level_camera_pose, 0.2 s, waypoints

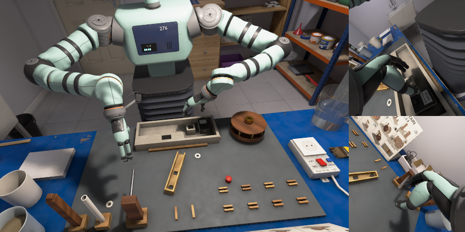R -180 467 381, 1 100 0, 20 0 -98, 43, tips 13 11 104, 17 67 105, 4 66 105. L 48 527 627, 1 97 24, 99 -5 16, 56, tips 13 -5 105, 18 -74 105, 4 -73 105. Base. Camera 650, -5 66 75, 100 7 0
R455617345501600500520500402043t500500500i500500500m500500500 L512632407501597524599495516056t500500500i500500500m500500500 B500500500

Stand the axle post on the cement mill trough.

R457616345500600500520500402043i500500499 L514632407500597524599496516056 B499496500
